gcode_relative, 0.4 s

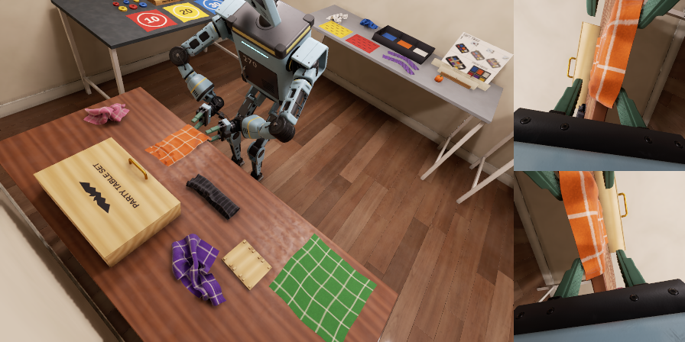R 493 -55 0, 98 22 -4, 4 2 100, 52. L 496 50 0, 98 -21 -3, -4 0 -100, 52. Base. Camera 1231 751 1005, -57 -29 -76, -63 75 19

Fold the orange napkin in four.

T1 G91 G1 X-1.3 Y-0.1 Z10.6
T2 G91 G1 X-2.0 Y-0.4 Z11.9
